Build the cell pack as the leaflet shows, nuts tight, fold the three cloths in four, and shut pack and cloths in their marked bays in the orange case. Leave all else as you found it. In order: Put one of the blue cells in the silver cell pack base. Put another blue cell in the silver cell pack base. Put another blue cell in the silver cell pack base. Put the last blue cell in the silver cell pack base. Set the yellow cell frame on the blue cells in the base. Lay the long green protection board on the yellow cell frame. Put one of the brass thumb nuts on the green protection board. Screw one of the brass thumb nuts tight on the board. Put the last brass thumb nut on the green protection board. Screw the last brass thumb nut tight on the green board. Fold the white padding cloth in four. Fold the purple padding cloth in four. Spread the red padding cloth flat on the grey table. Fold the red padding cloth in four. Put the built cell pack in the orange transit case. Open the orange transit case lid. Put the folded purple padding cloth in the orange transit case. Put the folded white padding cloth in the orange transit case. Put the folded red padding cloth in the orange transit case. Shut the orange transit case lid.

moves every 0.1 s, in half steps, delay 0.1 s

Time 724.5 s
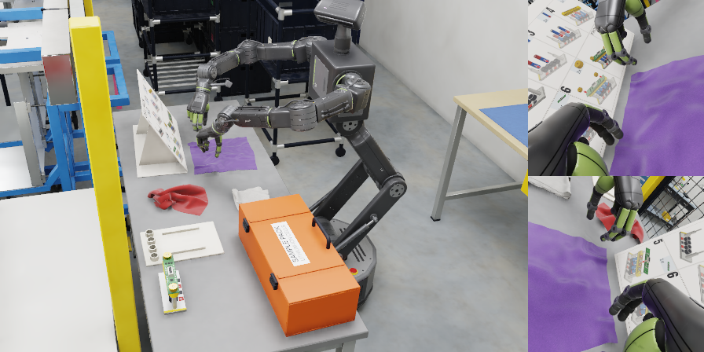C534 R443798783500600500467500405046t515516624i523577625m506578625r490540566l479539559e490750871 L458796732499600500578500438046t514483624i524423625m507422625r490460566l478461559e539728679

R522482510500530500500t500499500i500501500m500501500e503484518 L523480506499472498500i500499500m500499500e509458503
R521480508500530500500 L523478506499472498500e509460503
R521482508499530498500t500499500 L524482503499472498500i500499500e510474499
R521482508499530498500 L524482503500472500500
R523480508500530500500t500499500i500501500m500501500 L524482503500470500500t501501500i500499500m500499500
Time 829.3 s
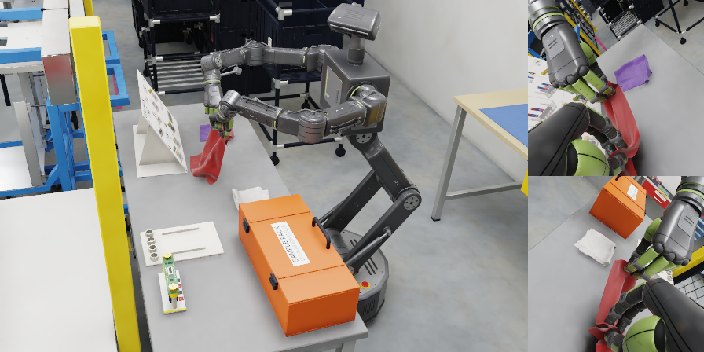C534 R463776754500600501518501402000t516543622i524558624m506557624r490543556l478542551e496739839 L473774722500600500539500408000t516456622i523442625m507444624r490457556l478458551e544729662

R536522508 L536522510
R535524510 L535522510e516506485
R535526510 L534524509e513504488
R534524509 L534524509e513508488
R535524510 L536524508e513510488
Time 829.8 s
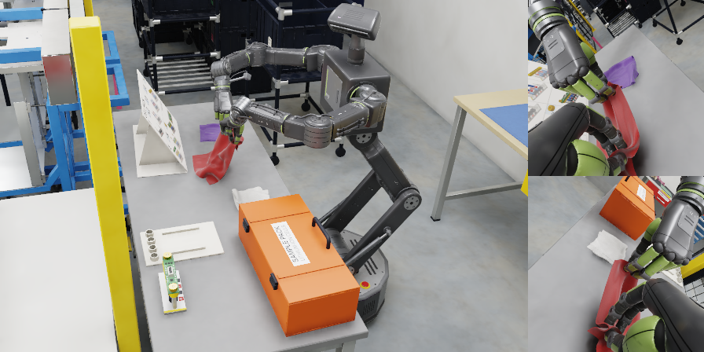C534 R473783757500600501518501402000t516543622i524558624m506557624r490543556l478542551e498743846 L482781724500600500538500408000t516456622i523442625m507444624r490457556l478458551e549731657

R534524509 L535524510e515508487
R534526509 L535526510e512506490
R534526509 L534524509
R535526510 L534524509
R534526509 L534526509
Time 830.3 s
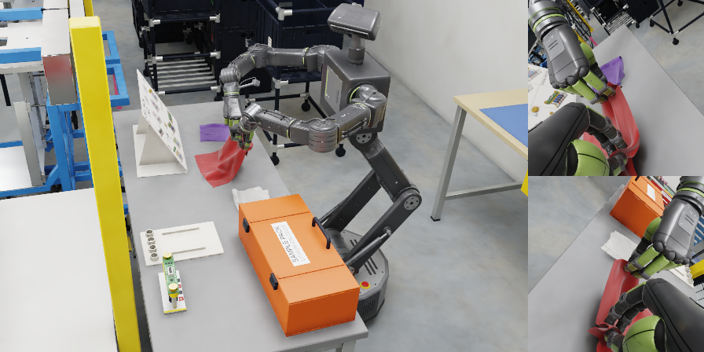C534 R481791759500600501518501402000t516543622i524558624m506557624r490543556l478542551e501747852 L491789726500600500539500408000t516456622i523442625m507444624r490457556l478458551e553732654

R532526509e510510518 L534528509
R532526509e510508518 L532528509
R532528509e508512514 L532526509
R532528509499498498500e508514514 L532528509
R530528508e508512512 L530528508
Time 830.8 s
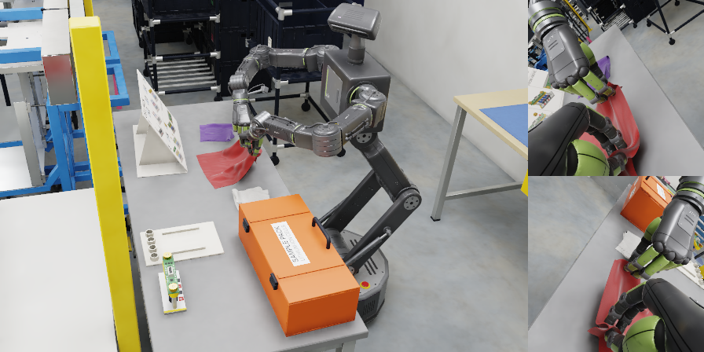C534 R490799761500600501518501402000t516543622i524558624m506557624r490543556l478542551e503750856 L499797729500600500539500408000t516456622i523442625m507444624r490457556l478458551e556735651

R527530506 L530530508
R527534506 L528532508
R525532507 L525532507
R525530507 L525532507
R523528506 L523528508
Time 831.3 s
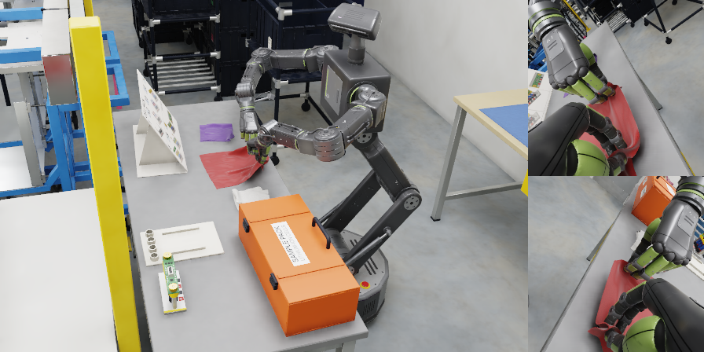C534 R497808763500600500519500402000t516543622i524558624m506557624r490543556l478542551e506754859 L506806731500600500539500408000t516456622i523442625m507444624r490457556l478458551e558739650

R518522505 L518522505
R511512503 L513514502
R507504502
R502500501
hold
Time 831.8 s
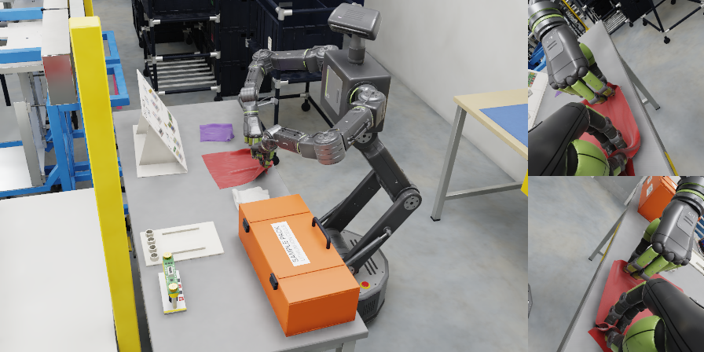C534 R500813764500600500519500402000t516543622i524558625m506557624r490543556l478542551e507756861 L510811732500600500539500408000t516456622i523442625m507444624r490457556l478458551e559741650

hold
hold
hold
R500498500
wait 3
R502502499 L502502501
R502508499 L502508501
R501510502 L502510499
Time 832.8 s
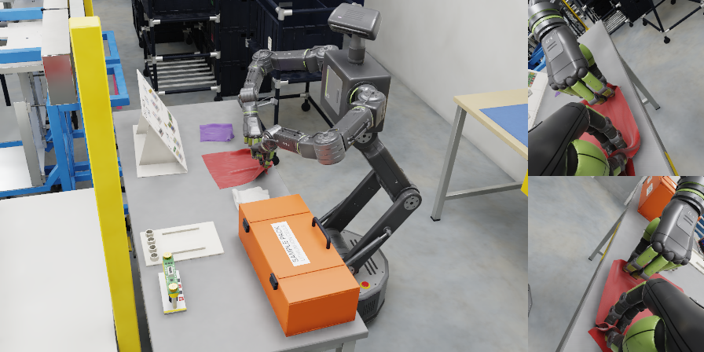C534 R500813764500600500519500402000t516543622i524558624m506557624r490543556l478542551e507757860 L510811732500600500539500408000t516456622i523442625m507444624r490457556l478458551e559741650

R500504506 L503504495t501488495
R500500508t501512495i498493498m500493497r500500501l500500501 L505500494t501490496i499507498m499505498r500500501
R500496508t500504499i499496499m500497499r500500503l500500503 L505496494t500498499i500504499m499502499r500501504l501501503
R500496508t499491502i500502501m500504501r500498508l501498506 L505496494t499510502i501498500m500495501r500502508l501503505
R500498508t499488502i500504500m500506501r500499506l501498505 L504498493t498514502i501497500m500493501r500501505l500502504
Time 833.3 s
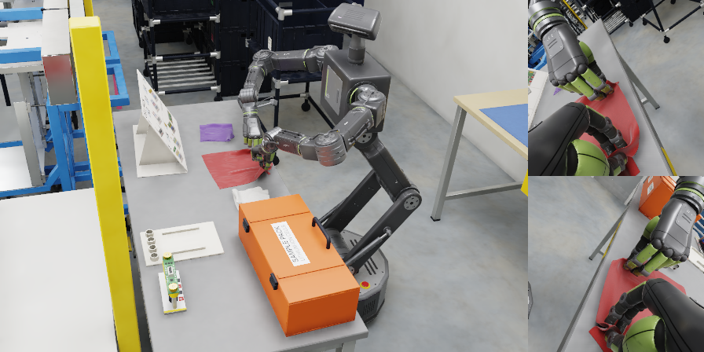C534 R500814765500600500519500402000t516543623i524559625m506557624r490542558l478542553e508757861 L510812730500600500539500408000t517456622i523441625m506444624r490458558l479459553e560742649

R500500508t499484502i500508501m500509501r500499503 L506500492t498518502i500493500m500490501
R502500506t499490500i500506500r500500502l500500502 L505500494t499510501m500494501r500500502l500500502
R502500506t500492500i500506500m500506500r500500502l500500502 L505500496t500507500i500494500m500494500
R500500506t500496500 L505500494r500500502
R500500506t500495500i500505500m500505500r500500502 L505500494t500505500i500495500m500495500r500500502l500500502
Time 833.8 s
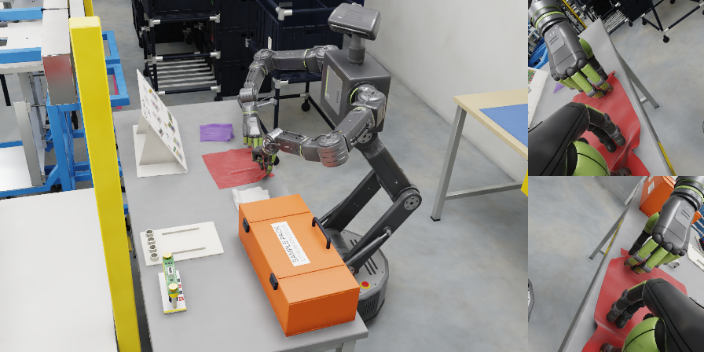C534 R499815767500600500519500402026t515526624i524567625m506567625r490541564l478540558e508757863 L511813728500600500539500408026t515474624i524433625m506433625r490459564l478461557e561742648

R500500508t500496500l501499501 L505500494
R500502508t500492500i500506500m500506500r500499501 L505500494t500506500i500494500m500494500
R500500508t500493500i500504500m500505500 L505500494m500496500
R500500508t501490500i500507500m500508500 L505500494t500506500i500494500m500494500
R500500506t501491500i500506500m500507500 L505500494r500501501
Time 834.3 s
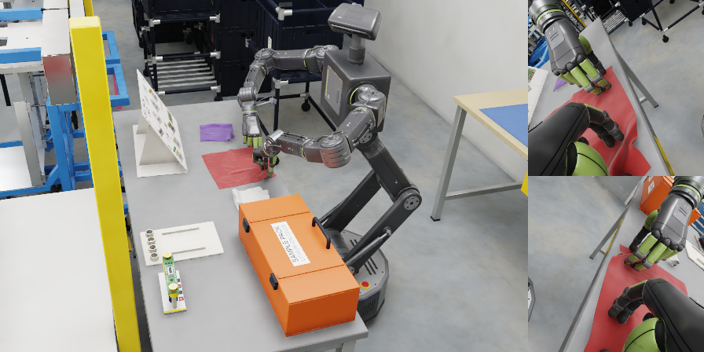C534 R499815769500600500519500402040t515519624i524574625m506574625r490540566l479539559e509757864 L512813727500600500539500408040t515480624i524426625m506426625r490459565l478461559e563742647

R502500506t501493500m500506500
L502498499
Rt500500501
Rt499503500
Rt499504500m501500500
R502494499501502502500m501500501 L502494499
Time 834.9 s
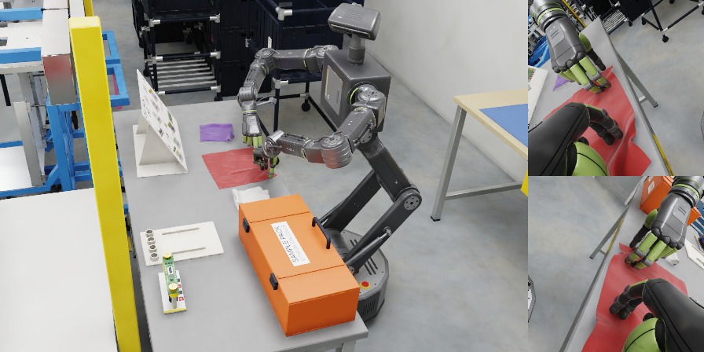C534 R499815770500600500519500402052t515512625i523579625m506580625r490540566l479539559e510757865 L512813726500600500539500408046t514484624i524422625m506422625r490460566l478461559e564743647

R502486501501504502500t500502500 L502486499500498500500
R501474502498506501500t501510499i500495500m499495499r500500498l500500499 L501474498500494500500
R499462502498512501500t501518497i499490499m499491498r500500497l500500497 L499462498500490500500
R495456504500516500500t500504500i500498500m499497500r500500501l500501500 L497456497500486500500
R490456503500522500500t499492501i500503500m500502501r500500502l500500501 L494456494500480500500
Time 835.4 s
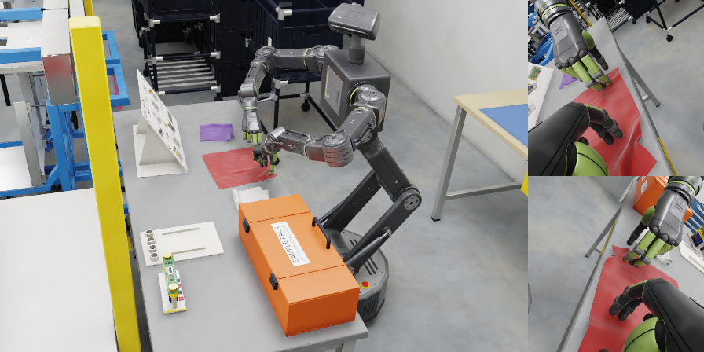C534 R498810770500600500513500401037t516523623i523574625m506576624r490540564l479539558e510755867 L512808725500600500542500409046t514484624i524422625m506422625r490460566l478461559e565740646

R488462502500526500500i501506501 L489462493500476500500
R484472501500528500500m500503500l500500501 L484472494500474500500
R481478499500528500500 L481478493500474500500t501501500
R481480499500528500500 L481478491500474500500
R481480499500530500500 L481478491500472500500i500499500m500499500e498484501
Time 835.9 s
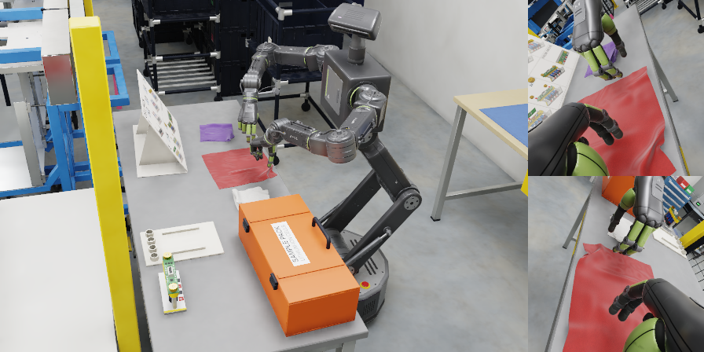C534 R494801770500600500489500401047t514516624i524578626m506578625r490540566l478539559e511751869 L508800724500600500562500421047t515484624i524422625m506422625r490460566l478461559e567736645

R481480499501530502500 L483480493500472500500
R481480499501528502500 L483480493500472500500
R481480499500528500500 L481480493500472500500
R481482499500530500500t501499500i500501500m500501500 L481480493498472501500t500501500
R481480499500530500500e491488492 L481480491498472501500
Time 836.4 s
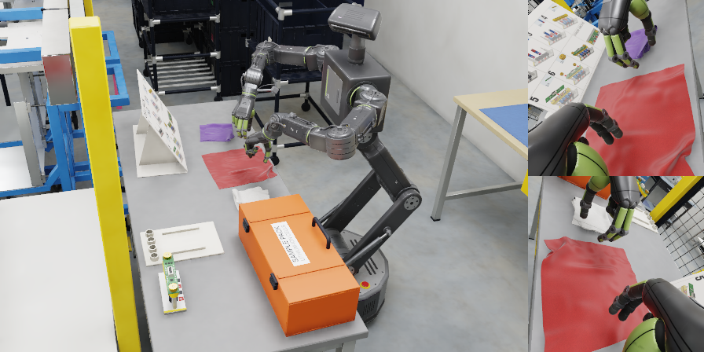C534 R488796770500600500462500408048t514516624i524578626m506579625r490540566l478539560e510749868 L502794721500600501581500441048t515484624i524421625m506421625r490460566l478461559e566734646

R483480499498528501500 L483480493500474500500i500499500m500499500
R483480499500528500500t500499500 L483480493500472500500
R483480499500530500500 L481480493500472500500
R481480499501530502500 L481480491500472500500
R481480499501528502500t500499500i500501500 L481480491500472500500t500501500e483484512
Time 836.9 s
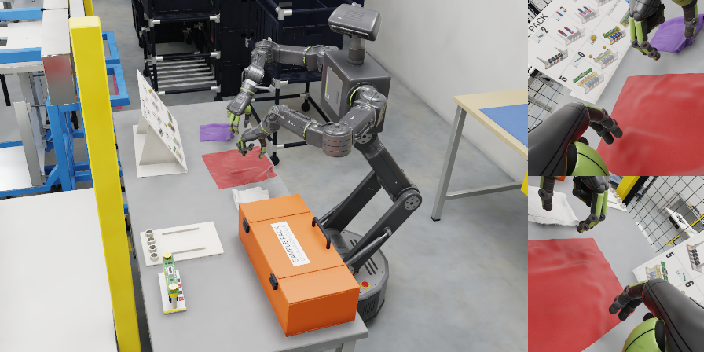C534 R483791770500600500437500422050t515515624i524579626m506579625r490540566l478539560e508747866 L496789719500600500593500464049t515485624i524421625m506420625r490460566l478461559e563732647

R481480499500528500500 L481480491498474501500
R481480499500530500500m500501500 L481480493498474501500
R481482499500530500500 L483482493500472500500
R484482501500526500500 L483480493500474500500
R485484500500522500500 L486482494500478500500
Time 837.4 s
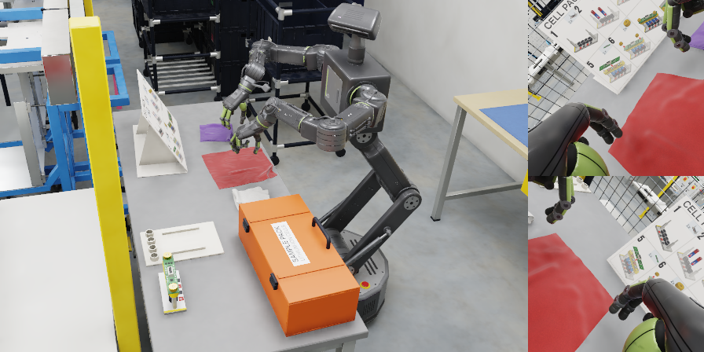C534 R477786770500600500418500443051t515514624i524580626m506580625r490540566l478539560e505746861 L491784716500600500600500490050t515486624i524421625m506420625r490460566l478461559e559729650

R489486499501518502500 L491488497500484500500
R494490500501512502500 L495492497498490501500
R498494501500506500500 L498494499498494501500
L500496500500498500500
hold
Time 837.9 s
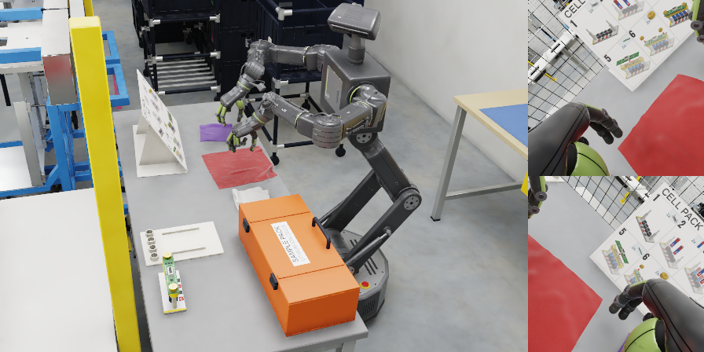C534 R474784770500600500410499456051t515514624i524580626m506580625r490540566l478539560e503745858 L488782715499600500600501504050t515486624i524421625m506420625r490460566l478461559e556728652

hold
hold
R504504499 L504504501
R503510495 L507510502500498500500
R505520490500498500500 L511520503500496500500
R507530488500496500500 L514530504500494500500
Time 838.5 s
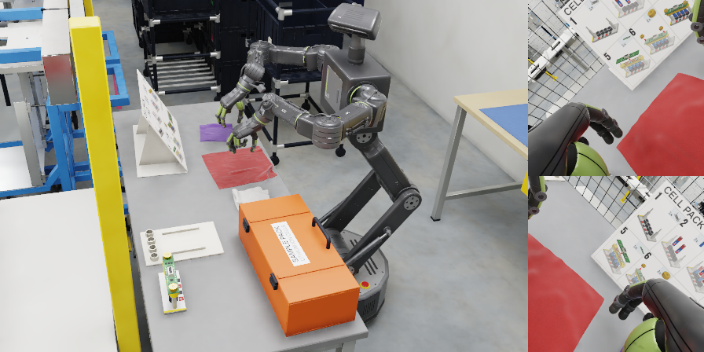C534 R474785769500600500410500455051t515514624i524580626m506580625r490540566l478539560e503745857 L488783715500600500600500506050t515486624i524421625m506420625r490460566l478461559e556728652

R507540483500496500500 L518540505500492500500e493518504
R509546481500496500500 L521548506500490500500e490518507
R511550480500496500500 L519552507500490500500
R509552481500496500500 L518554505500492500500
R506554486 L516554504499494498500
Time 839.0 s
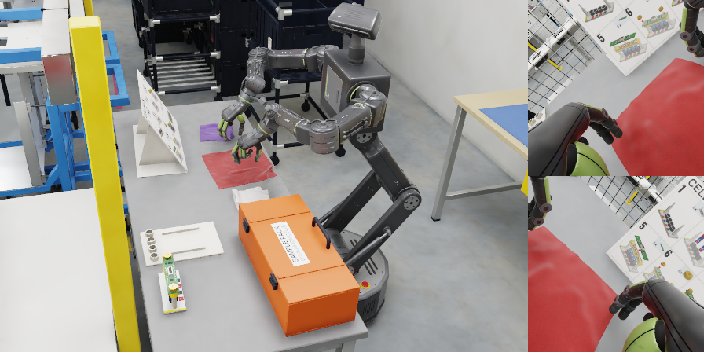C534 R476798764500600500412500452051t515514624i524580626m506580625r490540566l478539560e502751854 L493796717500600500599500514050t515486624i524421625m506420625r490460566l478461559e554733653

R505552490500498500500e501522489 L511554503500496500500
R505546494 L507546502
R504536499 L504536501
R502524501 L502524501
R501514502 L502514501
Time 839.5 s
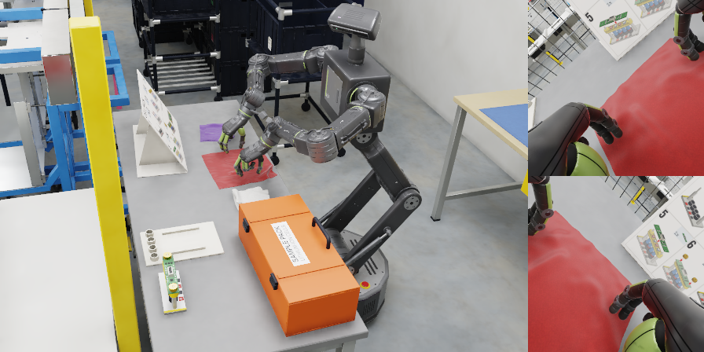C534 R477811762500600501413501451051t515514624i524580626m506580625r490540566l478539560e503758851 L494809717500600500599500516050t515486624i524421625m506420625r490460566l478461559e554742654

R501506502 L502504501
hold
hold
L502500499
R502504499 L502506499
R502510499 L502510499
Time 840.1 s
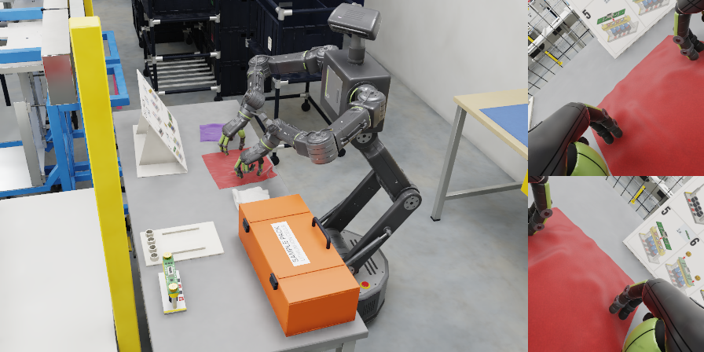C534 R476813762500600500413500451051t515514624i524580626m506580625r490540566l478539560e503759851 L494811717500600500599500516050t515486624i524421625m506420625r490460566l478461559e553743654

R502510501 L502508501
R502508501 L502506501
R502506501 L501504502
R502506501 L500504500
L502504499
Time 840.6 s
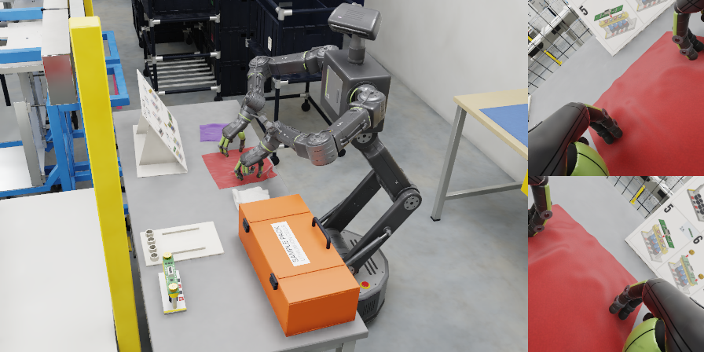C534 R476815762500600500413500451051t515514624i524580626m506580625r490540566l478539560e504761851 L494813717500600500599500516050t515486624i524421625m506420625r490460566l478461559e553745654

L502506499
L502506499499498498500m500499500
Li500499500
Ri500501499m501500500 Lm500499501
hold
Li500499501
Lm500498502
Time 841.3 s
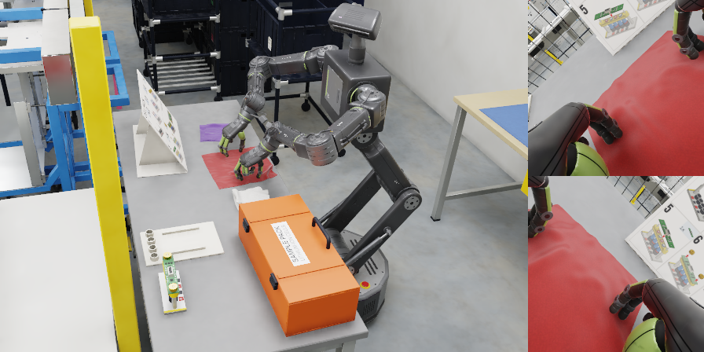C534 R476815762500600500413500451051t515514624i524580625m507580625r490540566l478539560e504761851 L494814717499600500599501517051t515486624i524421625m506421625r490460566l478461559e553745654

R502506501i500500501m500500501 Lt500500501i500498501
L504506499499500498500
Lm500497501
Rt500498501i500502500m500503501 Lt500501500i500498500m500496501
R502508501501500498500 L504506499500500500500m500495500
Rt500499500i500500499m499502500 L504506501499500504500t500500499i500500499m500497500
R502506501501500498500i500499500
L504506499t500496500m500502500
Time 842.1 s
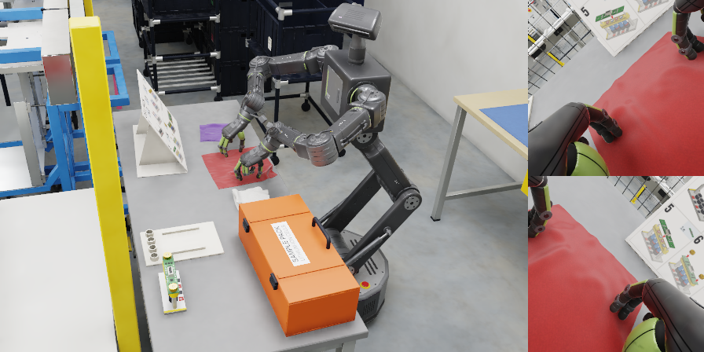C534 R476815762501600500413501451053t515513625i524582625m506580625r490540566l478539560e503760851 L494813717497600500599503516053t515486624i524419626m506418626r490460566l478461559e553746654

Rm500502501 Lt501488499i500505500m500507499r500500498l501500499
Rt501502500i500498500m500500501 Lt501480497i499509499m500511498r500500497l501500497
Rt501506500i500497500m500498500r500500499 L502504499t502478496i499510499m500511497r500500497
Rt501515498i499493499m500493499r500500497l501500498 Lt501486497i500508499m500508498r500500497l501500497
R503506503t501522496i499489499m500489498 Lt500497500m500504500r500500497l501499498
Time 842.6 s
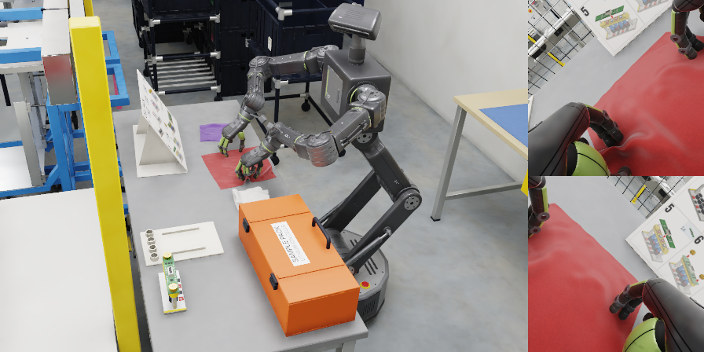C534 R476815761501600500413501451051t515514624i524580625m506580625r490540566l478539560e503760851 L494814717497600500599503516027t516469622i523427624m506428624r490460564l479461557e553746654

Rt501518497i499490499r500500497l501500497 L504502501t499504502r500500497l501499498
R503506503t500507499r500500497 L504504501t499506503i500500501m500500502r500500497l500500498
Rt500498501m500498501l501500498 Lt500505502l500500498
Rt499495502i501498501r500500497l500500498 Lt500506502r500499499l499499499
R503506503t500495502 Lt500505501i500501500l500499500
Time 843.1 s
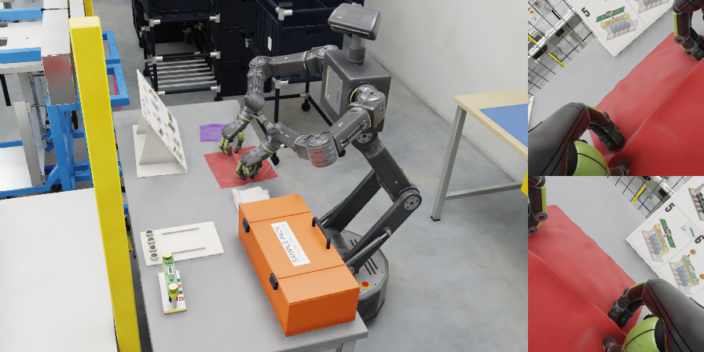C534 R476815761501600500413501451021t516533622i523569624m506569623r490540562l479539556e503761851 L494814717497600500599503517020t516467622i523431625m506431624r490460560l479460553e554746654

Rt500495501i501500501m500501501 Lt500506501i500499500r500499501l500500501
Rt500492501i500504501m500505501r500500502l500500502 Lt499510502i500496501m500496501r500500502l500500502
Rt499489501i500508501m500508501r500500504l500500504 Lt499513502i501493501m500493501r500500506l501503503
Rt499490501 Lt500514502i501493501m500493501l500501505
Rt500491500i501509500m501507500l501499502 L502506499t500514501i501494500m500494500
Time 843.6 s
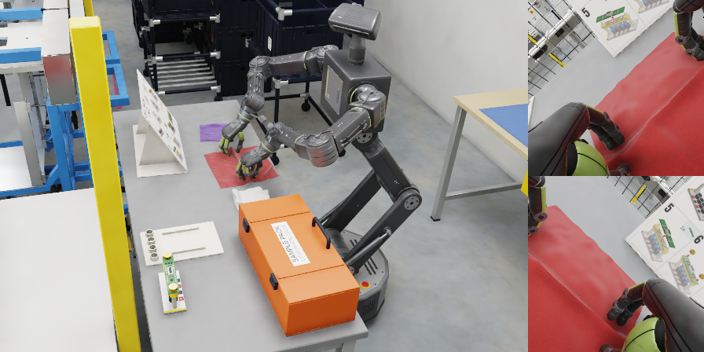C534 R476815762501600500413501451032t515524624i523570625m506572625r490540562l479539556e504761851 L494814717497600500599503517028t515471623i523428625m506429625r491460562l479460555e553746654

Rt500493500i501508500r500500502l500500502 L502506499t500513501i500498500m500496500
Rm501504500r500500502 Lt500512501m500498500l500500501
R502506501t500499501i500502501m500501501 L504504501t500507501i500502500m500502500
Rt501507499i500498500m500499500l501500500 Lt501496500i500503499
Rt501516498i499494500m499494500r500501498l501500497 Lt501485498i499506499m500506499r500500498l501500498
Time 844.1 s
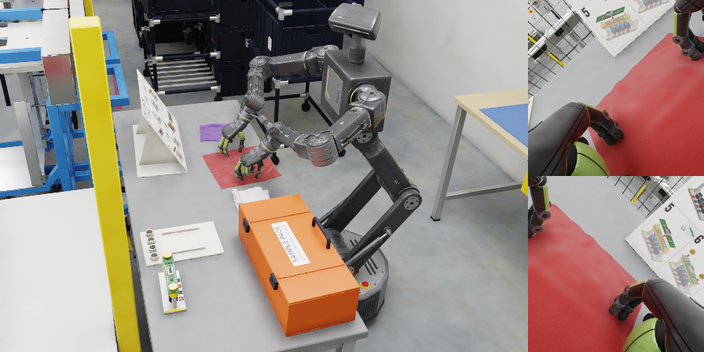C534 R476815762501600500413501451047t515516624i524577625m507577625r490540566l478539560e503761851 L494813717497600500599503516044t515483624i524424626m506423625r491459566l478461559e553746654

Rt502523495i499490498m499491498r500500497 Lt502478496i499509499m500508498r500500497
Rt501519496i499489499m499490498r500500497 Lt502479495i499509498m500509497l501499497
Ri500491499m500493498r500500497l501500497 Lt501488497i499507499m500507498r499500497
Rt500501501i500496500m500497500r500500497 Lt500499500i500503500m500503500r499500497l500500498
Rt499496502m500499501r500500497 L504502499t499505503i500500501m500499502l500500498
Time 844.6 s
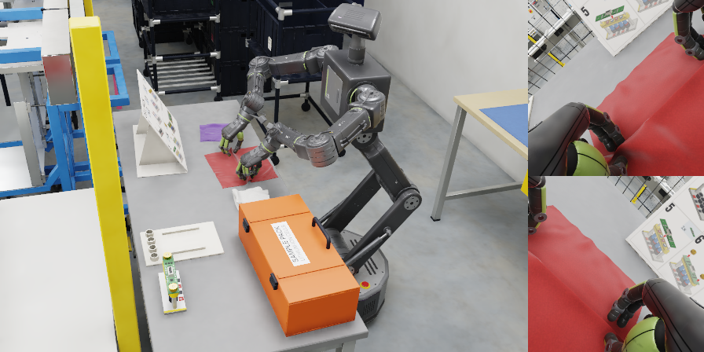C534 R476815761501600500413501451012t516539620i523566624m506567623r490540562l479539556e503761851 L494814717497600500599503516010t517460620i523434623m506434622r490459562l479460556e553746654

R503506503t499493503i500501501m500501502r500500497l500500498 L504504499t499507503r500500497l500500498
R503506503t499494502 Lt499506502l500499498
Rr500501499l500501499 Lm500500501
Rt500496501i500502501r500501501l500501501 Lt500504502i500499501m500499501r500499500l501500500
Rt500493501i501504501m501503501r500500502l500500503 Lt500508502i501497501m500497501r500500502l500500502
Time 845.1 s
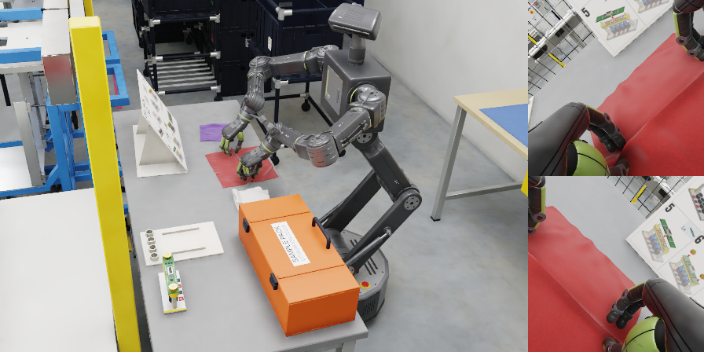C534 R476815761501600500413501451017t515533623i523565624m506566624r491540559l479540553e504761851 L494814717497600500599503516016t516465622i523435624m506434624r490460559l478459553e554746654

Rt500490501i501506501m501505501r499501505 Lt500511502i501495501m500495501r500499505l501501506
Rt500490501i501507501m500505501r499500504 Lt499512502i500495501r500500504l500501505
Rt500491501i500507501m500505501r500500504l500500502 Lt499512502i500495501m500496501r500500504l500501504
Rt499493501i500506501m500505501r500500502 Lt500512501
Rt499494501i500506501r500500502l500500502 L504506499t500512501i500497500m500498500r500500502
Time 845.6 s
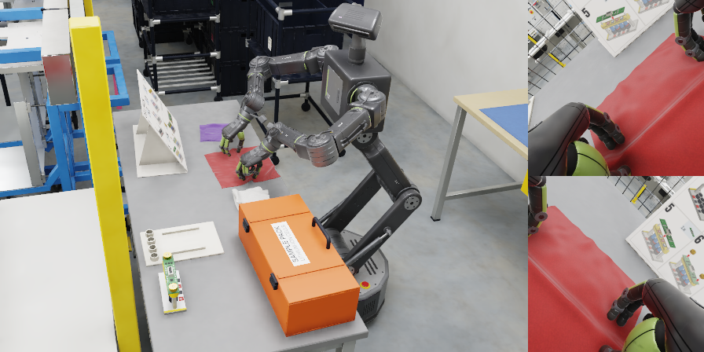C534 R476815762501600500413501451031t515523624i523570625m506570625r490540564l478540557e504761851 L494813717497600500599503516028t515472624i523429626m506429625r490459564l478461559e554746654

Rt499498501i501502501m500501501l501499502 L504504501t500509501i501500500m500501500
R503506503t500506499i500499500m500498500 Li500501500m500501500
Rt501515497i500495499m500494498r500500498l501500499 Lt501493499i500505499m500504499l501500499
Rt502522494i499490498m500490497r500500497l501500497 Lt502484497i499509498m500507498r500500497l501500497
Lt502478494i499511497m499509496
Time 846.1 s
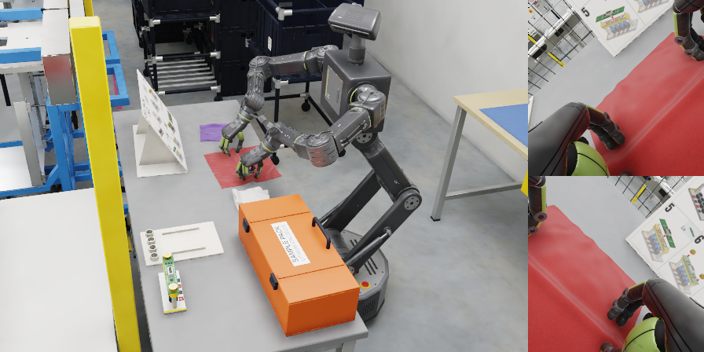C534 R476815762501600500413501451022t516531623i523568624m506568624r490540565l479539558e503761851 L494814717497600500599503516030t515476624i524431625m506431625r490459566l479461559e553746654

Rt501510497i499493499m500494499r500500497l501500497 Lt502482495i499509498m499508497r500500497
Rt500501501i500497500m500498500r500500497 Li499506499m500506499r500500497l501499498
R503504503t499495503i500500501m500500501l500500498 L502502499t500499501i500502500m500502501l501499498
R503506503t499493503m500501502r500500497l500500498 Lt499505503i500500501m500499502r500500497l500499498
Rt499494503m500501502 Lt499506503r500500497l500500498
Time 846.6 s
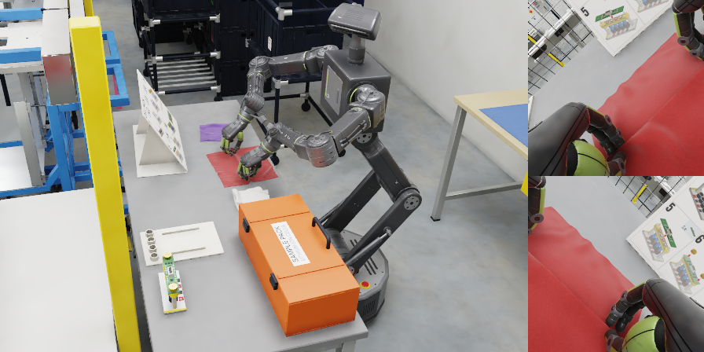C534 R476815761501600500413501451005t516541621i523560623m506561623r490540561l479539554e504761851 L494814717497600500599503516001t517457619i523441623m506440623r490459561l479460555e553746654

Rt499495502i501502501m500501501r500501498l500501499 L502504499t499506503l500500498
Rm500501501 L502506499t499505502i500499501m501499501r500499498l500499498
Rt499497501r500501501l500501501 Lt499504502r499499500l500499500
Rt499496501i500502501m500501501l500500501 Lt499505501i500498501
Rt499493501i500504501m500503501r500500504l500500503 Lt499507502i501496501m500497501r500501503l501502502
Rt499491501i500505501m500505501r500499504l500499503 L502504499t499510502i501494501m500495501r500501506l501502506
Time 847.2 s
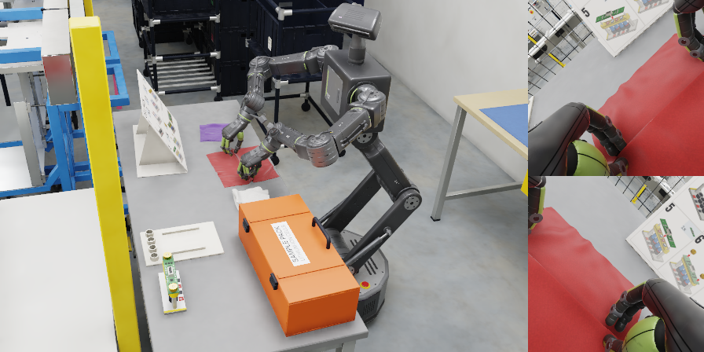C534 R476815761501600500413501451009t516536623i523561624m506561624r490541560l479540554e504761851 L494814717497600500599503516007t516462622i523441624m507439624r490459559l479459553e554747654

Rt500491501i501506501r500500504 Lt499510502i501493501r500500504l500501505
Rt500492502i501506502m500505502r500500502l500500502 Lt500510502i500494501m500496501r500500504l500500504
R501506502t500496501i501503501m500502501r500500503l500500503 Lt500508502i500497501m500499501
Rt500503500i500501501m500499500r500500502 Li500498501m500499501r500500502
Rt501511497i499497499m500496498r500500499l501500499 L504504499t500498500i500501500m500502500
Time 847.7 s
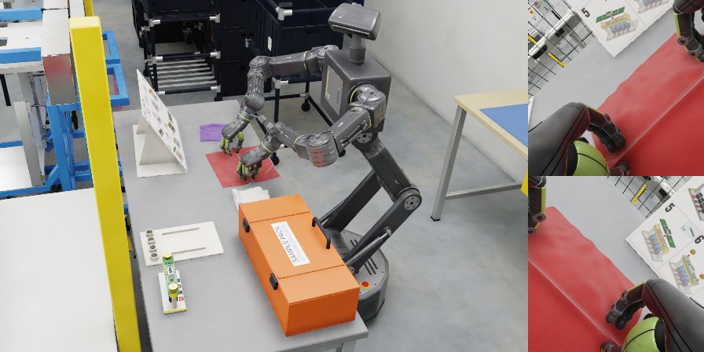C534 R476815761501600500413501451020t515529624i524564625m506565625r490540565l478539558e503761851 L494814717497600500599503516019t515468624i524434625m506435625r490460565l479461559e553746654

R503506503t501515496i499495499m500494498r500500497 Lt501491498i499505499m500505498r500500498l500500498
Lt501488497i499507498m500506498r500500497
Rt501512496i500494498m500494498r500500497l501500498 Lt502483495i499509498m499508497l501500497
R503506503t501509497i500495499m500495499r500500497l500500498 Lt501487495i499508498m499506498r500500497
Rt501508498i499495499l500500498 Lt501490496i499507498m500505498r500500497l501499498
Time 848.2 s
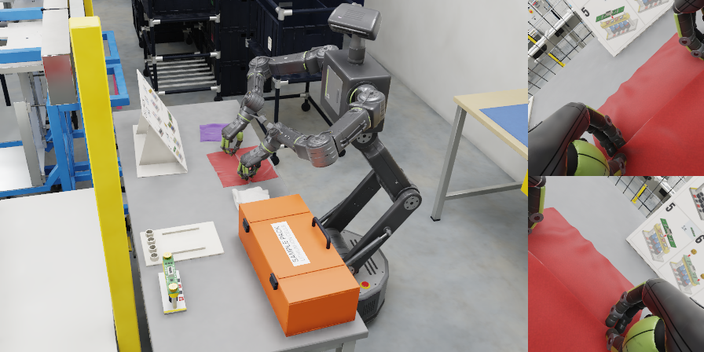C534 R476815761501600500413501451000t516545620i523558623m506558622r491540562l479539556e503761851 L494814717497600500599503516000t516456621i523440624m506441623r490460563l479461557e554746654

Ri499495499m499496499r499500497l500500498 L504504501t501492497l500500498
Rt500506498l500501498 Lt500494498i499506499r500500497l500500498
Rt500503499i500496499m500497499r500501497l500501498 Lm499504499l500500498
R503508503l500501498 Lt501491496i499508498m499506498r500499497l500499498
Rr500501498 Lt501489496m499507498l500499498
